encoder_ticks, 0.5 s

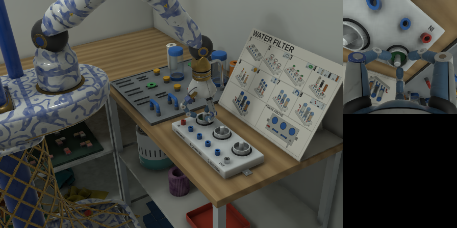R joints 47 47 17 102 -20 34 -111, 454 -257 49, 2 2 -100, -4 100 2, 40, tips 0 -28 133, 24 14 133, -25 14 132. Torso joints 583. Base. Camera -135 -1278 782, 36 77 -52, 89 -45 -6
2587,2582,2246,3211,1821,2430,787,40,0,-28,133,24,14,133,-25,14,132,583,0,0,2048

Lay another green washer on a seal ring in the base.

2562,2500,2261,3275,1845,2446,784,38,0,-28,133,23,14,133,-23,13,132,583,0,0,2048
